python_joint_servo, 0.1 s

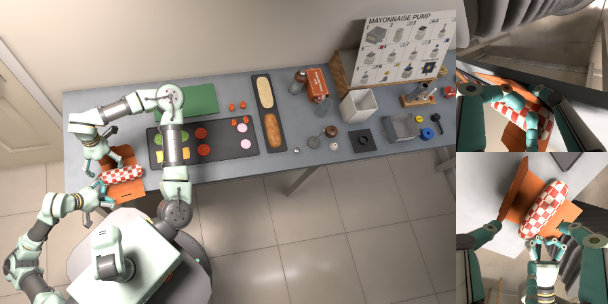R joints 112 47 -99 117 -95 108 63, 379 -191 130, -19 10 -98, -86 46 22, 101, tips 0 -63 146, 49 29 147, -49 28 147. L joints 53 9 -59 121 -142 109 135, 317 -125 12, -17 -59 -79, 22 76 -61, 9, tips 0 0 146, 16 -10 108, -17 -10 108. Torso joints 248. Base. Camera -150 -101 1374, 17 -32 -93, -75 -65 9
right.servo_j([1.959, 0.818, -1.720, 2.036, -1.661, 1.879, 1.091])
right.gripper.move(0.101)
right.move_thumb(0.000, -0.063, 0.146)
right.move_index(0.049, 0.029, 0.147)
right.move_middle(-0.049, 0.028, 0.147)
left.servo_j([0.919, 0.154, -1.024, 2.115, -2.486, 1.895, 2.354])
left.gripper.move(0.009)
left.move_thumb(0.000, 0.000, 0.146)
left.move_index(0.016, -0.010, 0.108)
left.move_middle(-0.017, -0.010, 0.108)
torso.move(0.248)
base.move(0.000, 0.000, 0.000)

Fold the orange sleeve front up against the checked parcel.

right.servo_j([2.013, 0.805, -1.721, 2.011, -1.681, 1.924, 1.139])
right.gripper.move(0.095)
right.move_thumb(0.000, -0.054, 0.147)
right.move_index(0.049, 0.028, 0.147)
right.move_middle(-0.048, 0.028, 0.147)
left.servo_j([0.919, 0.153, -1.025, 2.112, -2.486, 1.896, 2.354])
left.gripper.move(0.012)
left.move_thumb(0.000, 0.004, 0.149)
left.move_middle(-0.016, -0.009, 0.109)
